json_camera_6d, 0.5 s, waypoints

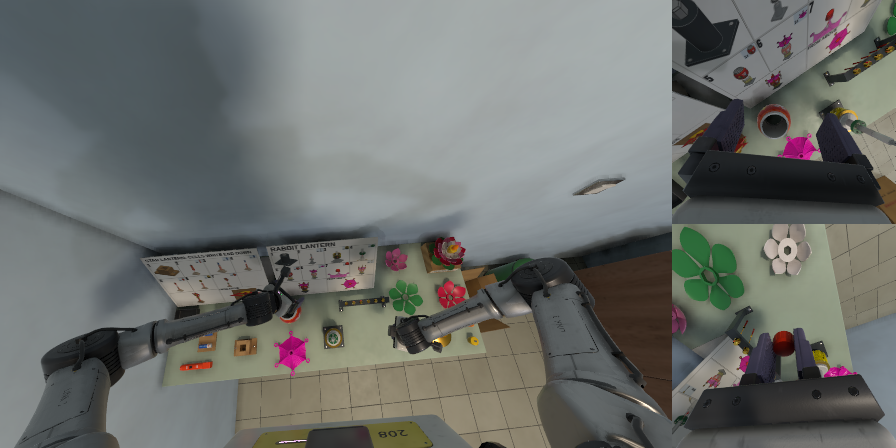R 217 378 781, 0 40 92, -19 90 -39, 25. L -164 242 780, 30 6 95, 79 55 -28, 90. Base. Camera 1058, 0 -40 -91
{"right": {"position": [0.217, 0.378, 0.781], "rotation": [0.983, 0.169, -0.077, -0.186, 0.900, -0.394], "gripper": 0.025}, "left": {"position": [-0.164, 0.242, 0.780], "rotation": [0.536, -0.836, -0.116, 0.791, 0.546, -0.278], "gripper": 0.090}, "base": [0.000, 0.000, 0.000]}

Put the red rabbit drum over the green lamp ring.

{"right": {"position": [0.259, 0.359, 0.737], "rotation": [0.987, 0.145, -0.064, -0.158, 0.904, -0.397], "gripper": 0.019}, "left": {"position": [-0.189, 0.323, 0.864], "rotation": [0.538, -0.842, -0.042, 0.814, 0.532, -0.236], "gripper": 0.090}, "base": [0.000, 0.000, 0.000]}
